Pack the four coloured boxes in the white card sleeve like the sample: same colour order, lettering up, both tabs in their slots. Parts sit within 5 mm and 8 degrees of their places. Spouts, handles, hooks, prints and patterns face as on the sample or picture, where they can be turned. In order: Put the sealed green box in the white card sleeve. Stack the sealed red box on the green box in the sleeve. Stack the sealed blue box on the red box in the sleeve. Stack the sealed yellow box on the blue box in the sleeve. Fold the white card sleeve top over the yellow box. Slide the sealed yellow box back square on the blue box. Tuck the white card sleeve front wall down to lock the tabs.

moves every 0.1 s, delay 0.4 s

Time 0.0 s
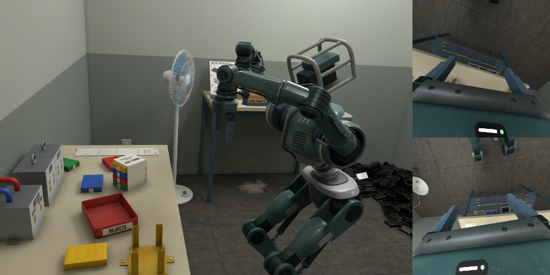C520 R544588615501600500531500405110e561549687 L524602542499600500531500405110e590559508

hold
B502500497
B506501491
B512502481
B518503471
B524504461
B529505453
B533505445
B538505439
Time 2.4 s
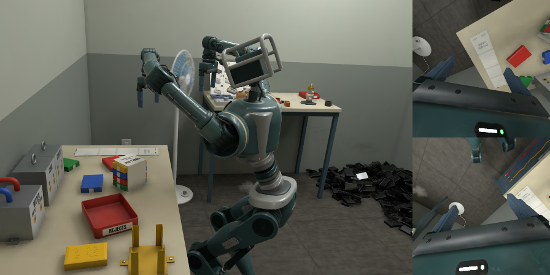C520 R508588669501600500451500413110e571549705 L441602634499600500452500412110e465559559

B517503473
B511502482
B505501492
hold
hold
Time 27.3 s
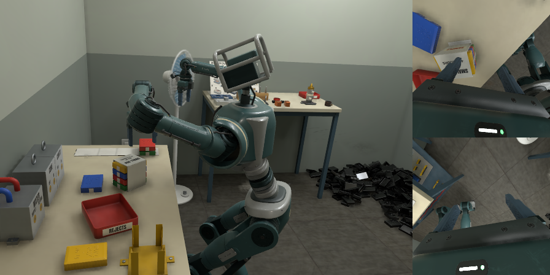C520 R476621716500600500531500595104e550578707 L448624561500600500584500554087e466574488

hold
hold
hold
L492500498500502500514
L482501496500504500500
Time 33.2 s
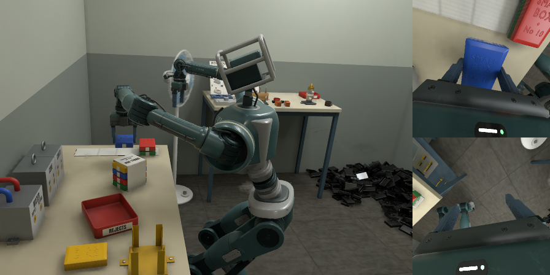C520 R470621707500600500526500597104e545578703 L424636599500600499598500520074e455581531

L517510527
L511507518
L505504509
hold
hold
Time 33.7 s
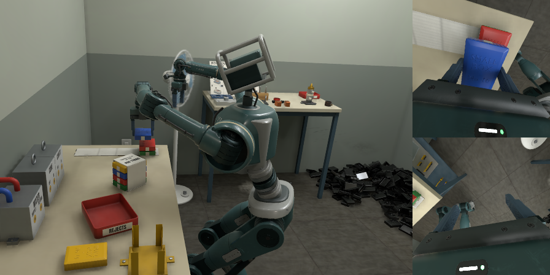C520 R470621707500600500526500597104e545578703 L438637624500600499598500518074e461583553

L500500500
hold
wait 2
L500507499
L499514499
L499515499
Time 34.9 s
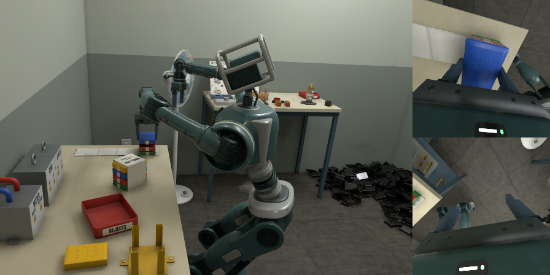C520 R470621707500600500526500597104e545578703 L441644629500600500598500518074e462586557

hold
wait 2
L500489500500500500514
L500478498
L500472490500496500500
L498472478500492500500
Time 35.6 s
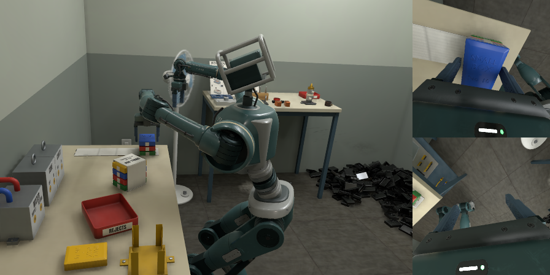C520 R470621707500600500526500597104e545578703 L441646629500600500598500518087e462587557

L496475458500488500500e490475457
L495478441500485500500
L495483434500484500500
L495488437500485499500
L495492439499485499500
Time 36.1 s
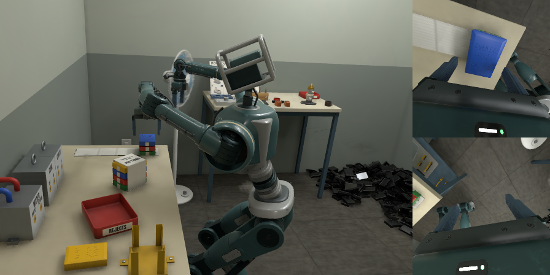C520 R470621707500600500526500597104e545578703 L441636624500600500597500524101e461581552

L495495437499485499500
L495496437499485500500e508496442
L495497438499485500500e512498444
L495498437499484500500e515503444
L495500437499484499500e517508446
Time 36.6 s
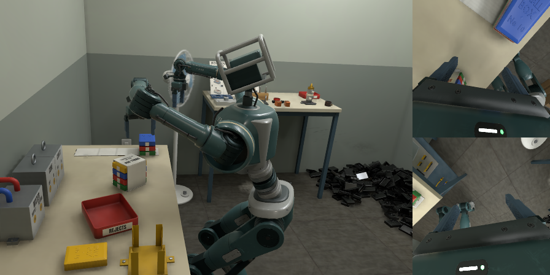C520 R470621707500600500526500597104e545578703 L439627592500600501587500550101e459572519

L495500438500485499500e520511449
L495500438500485500500
L495501439499485500500
L494503438499485500500
L494503439499485500500
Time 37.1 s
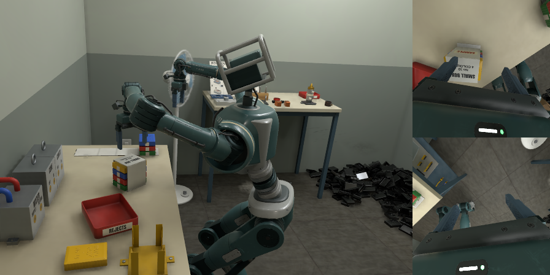C520 R470621707500600500526500597104e545578703 L438626558500600500569500572101e466573489

L495504438499485500500
L495504439499485500500e528523470
L494505438499485500500e528522474
L494506438499485500500
L494507439499485500500
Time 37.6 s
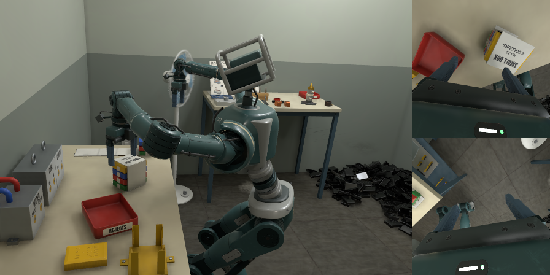C520 R470621707500600500526500597104e545578703 L437627525500600501546500589101e481584465

L494508438500485500500
L493510439500485500500
L494512439499485500500
L494514439499484500500
L494516441499485500500
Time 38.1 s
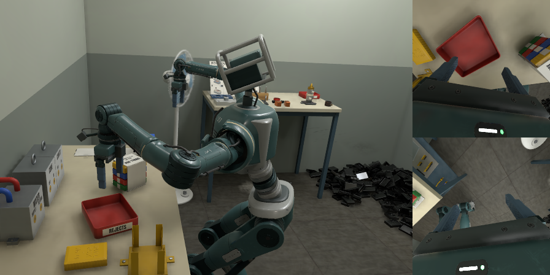C520 R470621707500600500526500597104e545578703 L436630491500600500519500598101e496597452

L493520443499486500500
L494525448499487501500
L495528455499489501500
L496523467499493500500
L497514480499496500500
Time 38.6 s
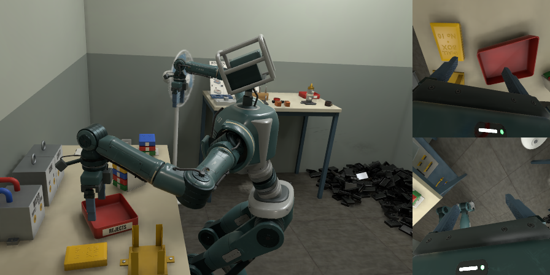C520 R470621707500600500526500597104e545578703 L435637459500600501491499600101e504607448

L498506492499498501500
L499502497
hold
L499500500
hold
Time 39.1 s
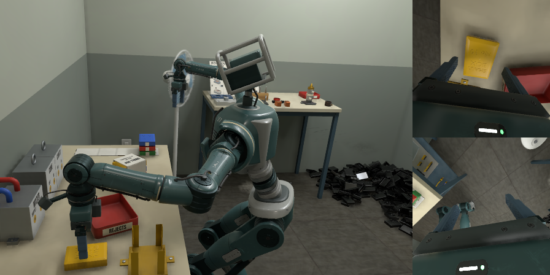C520 R470621707500600500526500597104e545578703 L434649438500600501474499597101e506609447

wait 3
L501504500500499500489
L502510501
L503516501
L503518500
L501516500
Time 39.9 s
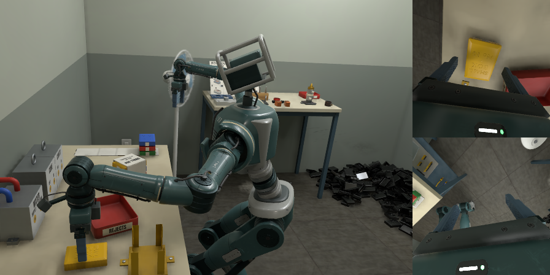C520 R470621707500600500526500597104e545578703 L433649437500600500473500596101e507609447

L500512500500500500482
L500507500
L500503500
hold
hold
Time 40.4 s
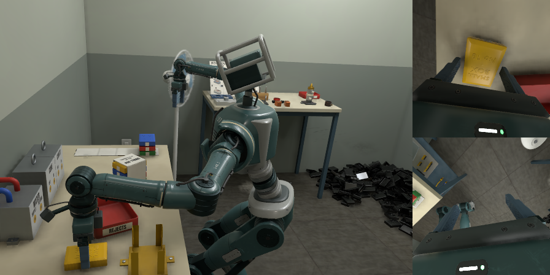C520 R470621707500600500526500597104e545578703 L434657438500600500472500596090e509611446

L500494501500499500497
L500484504500498500500
L501470513500495500500
L502459524500491500500
L503457536500488500500
L504460545500487500500
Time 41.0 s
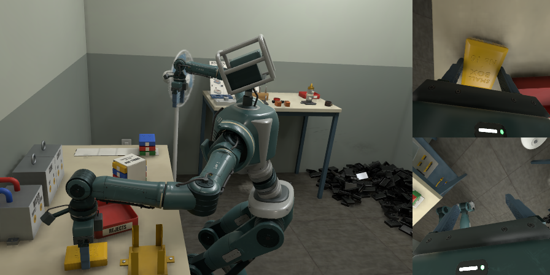C520 R470621707500600500526500597104e545578703 L434658438500600500472500596074e509611446

L504468552500486499500
L504474556500486499500
L505480558500487499500
L506484560501487499500
L506488561501486499500e482482510
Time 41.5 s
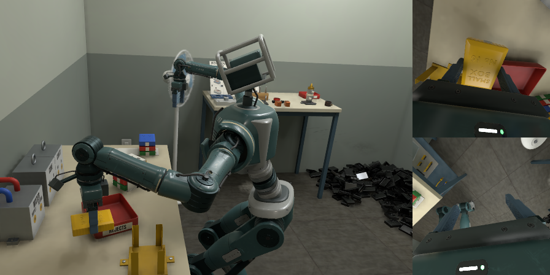C520 R470621707500600500526500597104e545578703 L435638453499600500456500590074e506608447

L505491562500486500500e480478512
L505492562500487500500e477475516
L505494563501487500500e476474519
L505495563501486500500e474475523
L505497563501486499500e472475528
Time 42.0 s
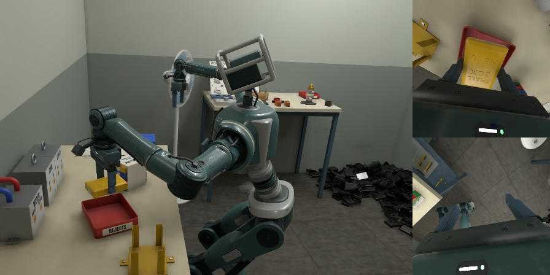C520 R470621707500600500526500597104e545578703 L436628484500600500435500576074e497601450

L504498563501487499500e472474532
L504499562501487500500
L505500562501487500500
L504501563501486500500
L504502564500486500500
